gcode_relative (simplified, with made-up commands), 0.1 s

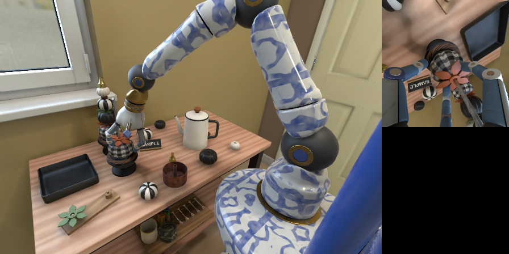R 524 265 893, 31 19 -93, 81 46 36, 68, tips 0 -47 147, 33 23 146, -32 22 146. Base. Camera -49 442 1258, 68 -56 -47, -62 -78 4

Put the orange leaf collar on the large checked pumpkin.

G91 G1 X0.0 Y0.0 Z0.0 A0.0 B0.0 C0.0 S72.3
M100 (index) 2.3 0.7 -0.5
M100 (middle) -1.7 0.5 -0.2
